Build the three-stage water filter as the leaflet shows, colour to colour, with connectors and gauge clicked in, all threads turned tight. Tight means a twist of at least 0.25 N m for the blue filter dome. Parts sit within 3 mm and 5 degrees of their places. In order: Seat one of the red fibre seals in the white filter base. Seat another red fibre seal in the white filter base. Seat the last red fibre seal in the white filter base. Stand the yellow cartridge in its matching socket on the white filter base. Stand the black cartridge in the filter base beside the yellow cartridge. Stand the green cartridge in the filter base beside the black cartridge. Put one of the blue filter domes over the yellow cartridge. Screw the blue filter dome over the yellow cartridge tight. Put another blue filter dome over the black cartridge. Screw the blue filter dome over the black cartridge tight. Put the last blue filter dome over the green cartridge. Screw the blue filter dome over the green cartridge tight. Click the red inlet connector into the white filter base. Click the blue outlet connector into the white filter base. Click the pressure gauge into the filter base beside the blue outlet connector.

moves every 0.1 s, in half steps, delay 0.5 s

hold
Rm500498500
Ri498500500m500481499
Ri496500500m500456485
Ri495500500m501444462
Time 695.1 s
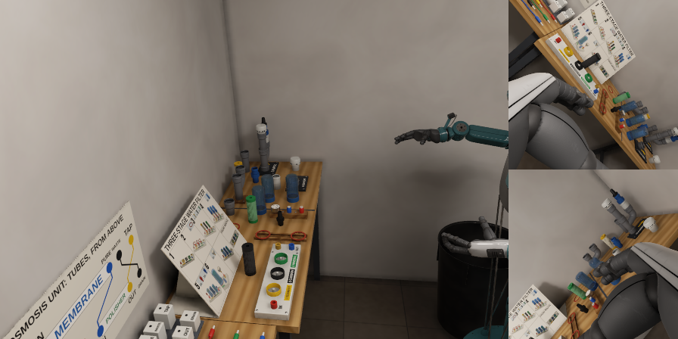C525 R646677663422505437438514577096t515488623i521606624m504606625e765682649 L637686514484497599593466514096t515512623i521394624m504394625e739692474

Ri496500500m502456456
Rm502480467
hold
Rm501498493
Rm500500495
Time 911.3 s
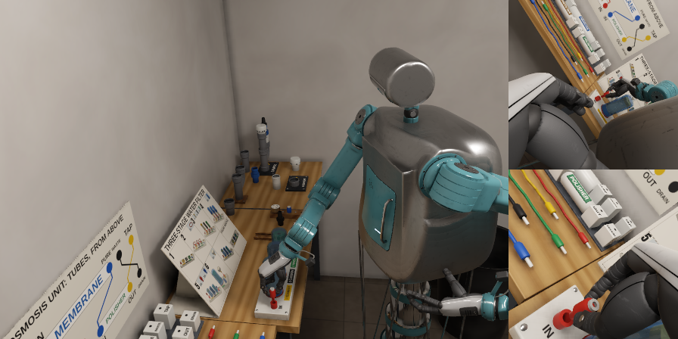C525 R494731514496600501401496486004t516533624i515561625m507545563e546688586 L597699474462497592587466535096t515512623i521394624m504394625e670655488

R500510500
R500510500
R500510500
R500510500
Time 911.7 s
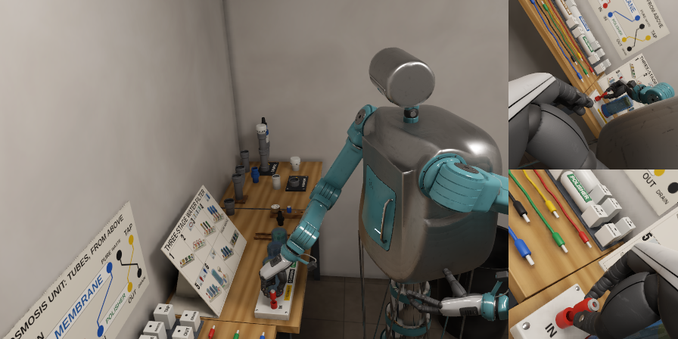C525 R494734514495600501401495486004t516533624i515561625m507545563e547688586 L597699474462497592587466535096t515512623i521394624m504394625e670655488

R500508500
hold
hold
R500508500
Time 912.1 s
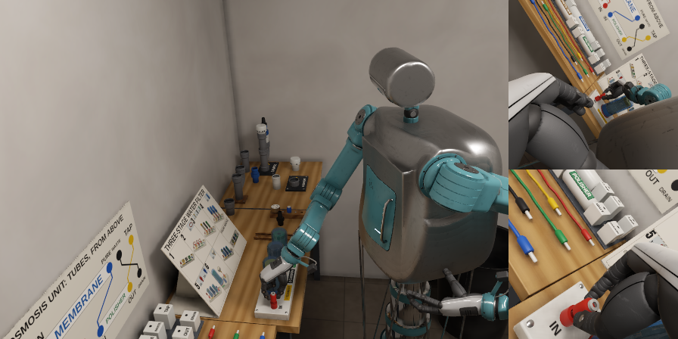C525 R494736514495600501401496486004t516533624i515561625m507545563e548688586 L597699474462497592587466535096t515512623i521394624m504394625e670655488

R500516500
R499522502
R499526502
R501530504
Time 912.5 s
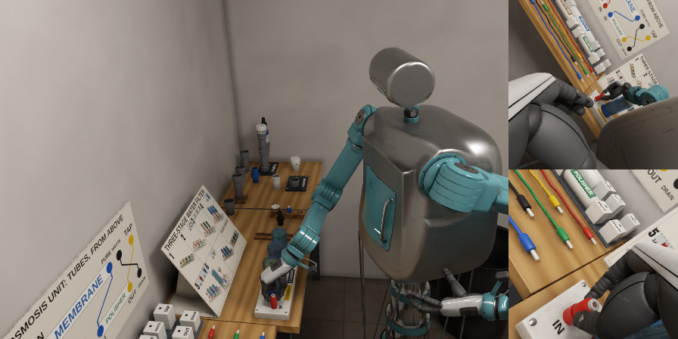C525 R494737514495600501401495486004t516533624i515561625m507545563e548688586 L597699474462497592587466535096t515512623i521394624m504394625e670655488

R501534504
hold
hold
R499526504
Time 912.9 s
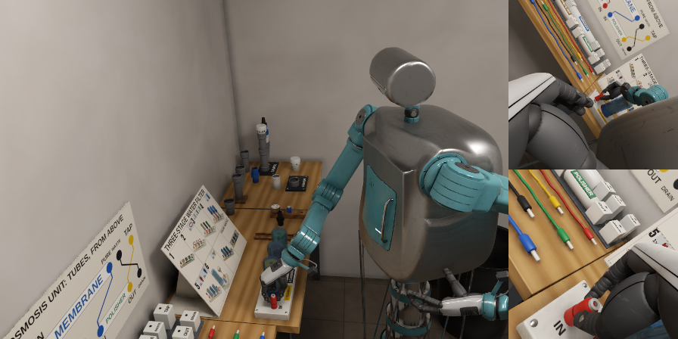C525 R494738514495600500401495486004t515533624i515561625m507545563e548689585 L598699474462497592587466535096t515512623i521394624m504394625e670655488

R501520504
R501514504
R499510502
R499510502
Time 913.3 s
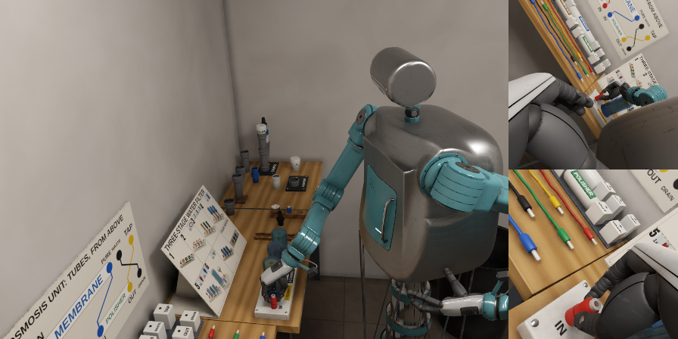C525 R494738514494600500401494486005t515533623i516561625m507545563e548689585 L598699474462497592587466535096t515512623i521394624m504394625e670655488

hold
hold
R501508502
R501504502
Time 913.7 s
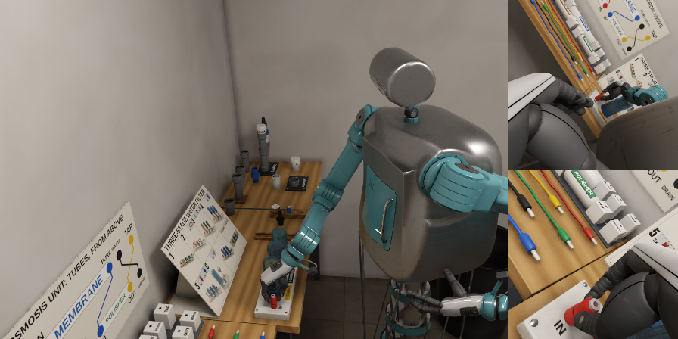C525 R494738514495600501401495486005t515533623i516561625m507545563e548689585 L598699474462497592587466535096t515512623i521394624m504394625e670655488

R499500502
R500494500
R500494500
R500494500
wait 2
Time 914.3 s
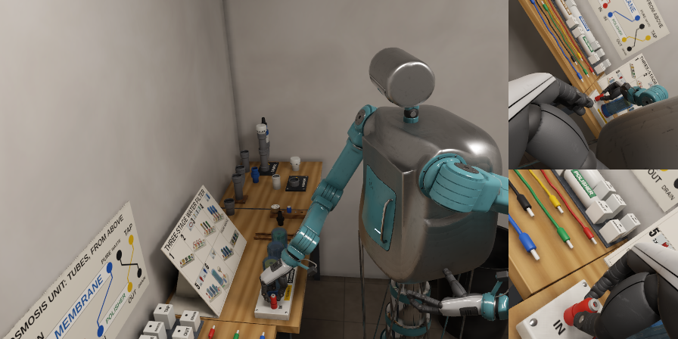C525 R494738514495600501401495486005t516533623i515561625m507545563e548689586 L597699474462497592587466535096t515512623i521394624m504394625e670655488

Rt501516495i503484495
R500492500t500501500i500499500
Rt500499500i500501500
R500488500t500499500i500501500
R502470501t500499499i500502499
R502448501t500498499i500502499e484490506
R502420501t500491500i500509500m500499504e474484503
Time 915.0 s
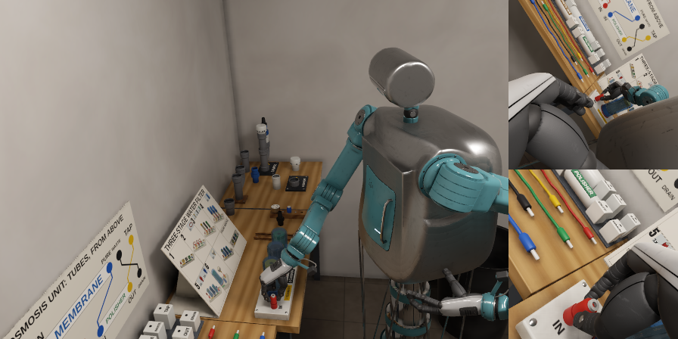C525 R494737514495600501401496486005t516533624i516562625m507545563e548689586 L597699474462497592587466535096t515512623i521394624m504394625e670655488

R499400502t500490501m500498507
R499392510m500499509
R500396521i500503500
R499418543500502500500m499501505
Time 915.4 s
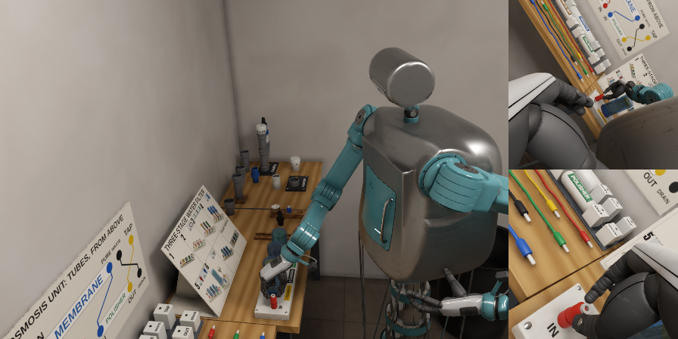C525 R494731514495600501401495486009t516530623i516564625m507545563e547688586 L597699474462497592587466535096t515512623i521394624m504394625e670655488

R497446563498508499500e492488545
R496472574492516500500e507498558
R495490578487524503500m500500501e523506560
R495500592487528503500e534508572
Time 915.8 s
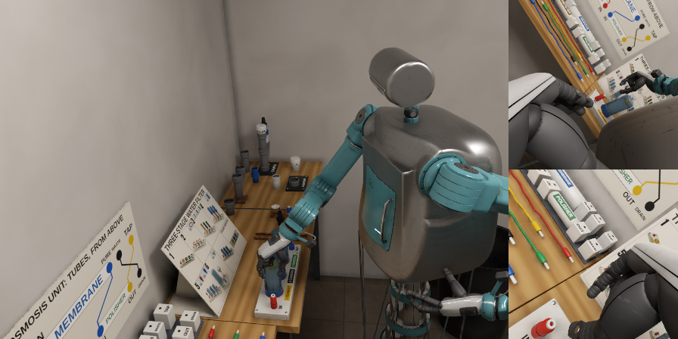C525 R494709516495600501401495486022t515521624i515572625m507543571e541684587 L597699474462497592587466535096t515512623i521394624m504394625e670655488

R495500609489528503500e541502586
R495502617489526503500e547494594
R495502617487524503500
R493500616487524503500
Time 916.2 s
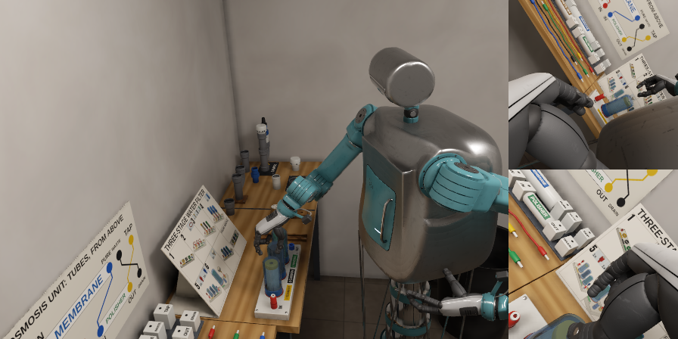C525 R493701531494600495400494497023t515520624i516573625m506544574e542683598 L597699474462497592587466535096t515512623i521394624m504394625e670655488

R493500616489526503500
R495500617489526503500
R495502615489526501500
R495502615489526501500e555446577
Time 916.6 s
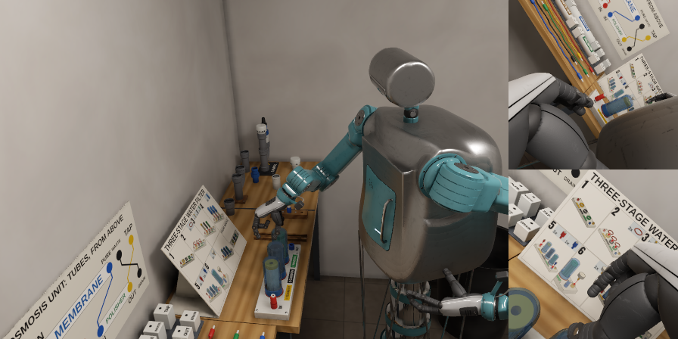C525 R492701554490599487402493516023t515520624i516573625m506544574e552682617 L597699474462497592587466535096t515512623i521394624m504394625e670655488

R495502617489526503500e559440572
R495500617489526503500
R495500617487526503500
R500504614486528505500
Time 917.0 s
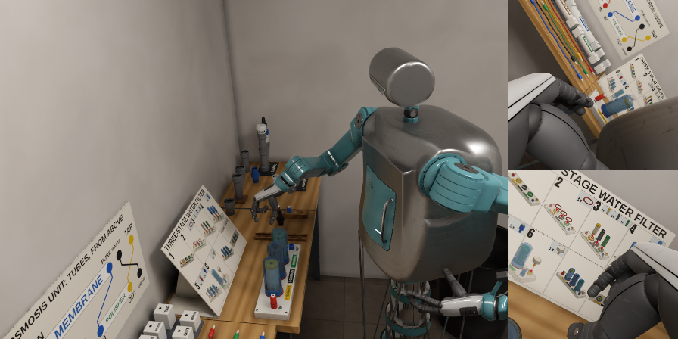C525 R491701575486597481406493533023t515520624i516573625m506544574e562678631 L597699474462497592587466535096t515512623i521394624m504394625e670655488

R507510612484532504500
R520520609488528505500
R532532604492524506500
R546544596494520507500
